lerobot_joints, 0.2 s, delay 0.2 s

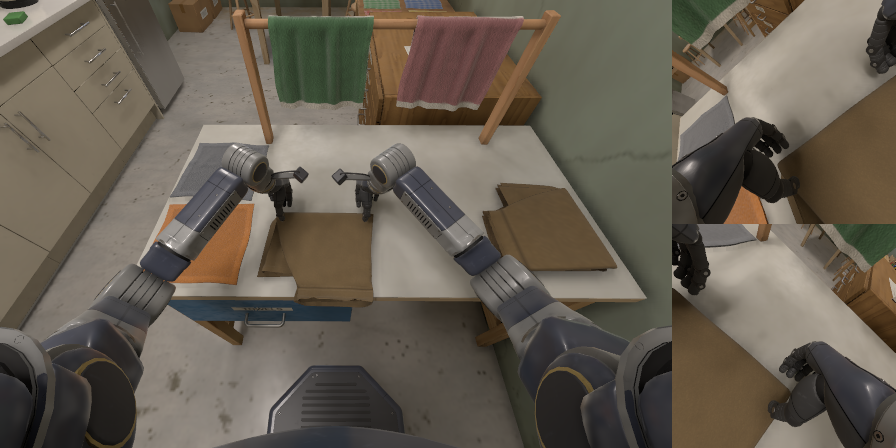R joints 20 47 -58 77 29 -79 31, 563 -76 853, -21 3 -98, 97 13 -21, 45, tips 15 17 124, 21 77 126, 4 76 126, -12 77 122, -28 79 109. L joints 31 48 -62 78 34 -78 27, 565 144 853, -22 -4 -98, -97 10 21, 45, tips 15 -17 124, 21 -76 125, 4 -77 125, -13 -77 122, -27 -79 109. Torso joints 591. Base. Head 0 55. Camera 107 0 1441, 57 0 -82, 0 -100 0
{"right_j1.pos": 20.1, "right_j2.pos": 47.0, "right_j3.pos": -57.9, "right_j4.pos": 76.6, "right_j5.pos": 29.4, "right_j6.pos": -79.3, "right_j7.pos": 31.0, "right_grip.pos": 47, "right_thumb_x.pos": 15.0, "right_thumb_y.pos": 16.7, "right_thumb_z.pos": 124.4, "right_index_x.pos": 20.7, "right_index_y.pos": 76.6, "right_index_z.pos": 125.6, "right_middle_x.pos": 4.0, "right_middle_y.pos": 76.3, "right_middle_z.pos": 125.5, "right_ring_x.pos": -12.4, "right_ring_y.pos": 76.9, "right_ring_z.pos": 121.7, "right_little_x.pos": -27.8, "right_little_y.pos": 79.0, "right_little_z.pos": 109.2, "left_j1.pos": 31.4, "left_j2.pos": 48.0, "left_j3.pos": -62.2, "left_j4.pos": 78.4, "left_j5.pos": 34.2, "left_j6.pos": -78.2, "left_j7.pos": 26.5, "left_grip.pos": 46, "left_thumb_x.pos": 14.8, "left_thumb_y.pos": -16.9, "left_thumb_z.pos": 124.3, "left_index_x.pos": 21.4, "left_index_y.pos": -76.0, "left_index_z.pos": 125.3, "left_middle_x.pos": 4.2, "left_middle_y.pos": -76.8, "left_middle_z.pos": 125.1, "left_ring_x.pos": -12.9, "left_ring_y.pos": -77.3, "left_ring_z.pos": 121.8, "left_little_x.pos": -27.3, "left_little_y.pos": -79.0, "left_little_z.pos": 109.1, "t1.pos": 590.9, "forward.pos": 0.0, "left.pos": 0.0, "turn_left.pos": 0.0, "pan.pos": -0.1, "tilt.pos": 55.0}

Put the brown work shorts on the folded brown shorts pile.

{"right_j1.pos": 20.1, "right_j2.pos": 46.3, "right_j3.pos": -58.2, "right_j4.pos": 76.0, "right_j5.pos": 28.8, "right_j6.pos": -78.3, "right_j7.pos": 30.8, "right_grip.pos": 47, "right_thumb_x.pos": 14.9, "right_thumb_y.pos": 16.9, "right_thumb_z.pos": 124.4, "right_index_x.pos": 20.6, "right_index_y.pos": 77.4, "right_index_z.pos": 125.4, "right_middle_x.pos": 4.0, "right_middle_y.pos": 76.3, "right_middle_z.pos": 125.6, "right_ring_x.pos": -12.4, "right_ring_y.pos": 76.8, "right_ring_z.pos": 121.7, "right_little_x.pos": -27.7, "right_little_y.pos": 79.2, "right_little_z.pos": 109.1, "left_j1.pos": 31.2, "left_j2.pos": 47.2, "left_j3.pos": -62.5, "left_j4.pos": 77.9, "left_j5.pos": 33.4, "left_j6.pos": -77.1, "left_j7.pos": 26.6, "left_grip.pos": 46, "left_thumb_x.pos": 14.6, "left_thumb_y.pos": -16.1, "left_thumb_z.pos": 124.3, "left_index_x.pos": 21.4, "left_index_y.pos": -75.9, "left_index_z.pos": 125.3, "left_middle_x.pos": 4.2, "left_middle_y.pos": -77.2, "left_middle_z.pos": 125.0, "left_ring_x.pos": -12.9, "left_ring_y.pos": -77.3, "left_ring_z.pos": 121.7, "left_little_x.pos": -27.2, "left_little_y.pos": -79.2, "left_little_z.pos": 109.1, "t1.pos": 590.8, "forward.pos": 0.1, "left.pos": 0.0, "turn_left.pos": 0.0, "pan.pos": 0.0, "tilt.pos": 55.0}
